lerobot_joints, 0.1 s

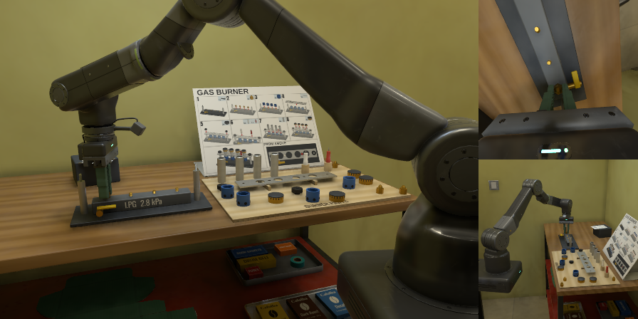R joints -66 62 47 0 71 154, 397 597 58, 0 0 -100, -100 -3 0, 15. Torso joints 435. Base. Camera -409 337 325, 97 -6 -24, -6 -100 -1
{"j1.pos": -65.9, "j2.pos": 61.6, "j3.pos": 46.9, "j4.pos": 0.2, "j5.pos": 71.4, "j6.pos": 154.2, "grip.pos": 14, "t1.pos": 435.4, "forward.pos": 0.0, "left.pos": 0.0, "turn_left.pos": 0.0}

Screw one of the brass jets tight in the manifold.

{"j1.pos": -65.8, "j2.pos": 61.5, "j3.pos": 46.9, "j4.pos": 0.2, "j5.pos": 71.4, "j6.pos": 164.5, "grip.pos": 25, "t1.pos": 435.4, "forward.pos": 0.0, "left.pos": -0.2, "turn_left.pos": 0.0}
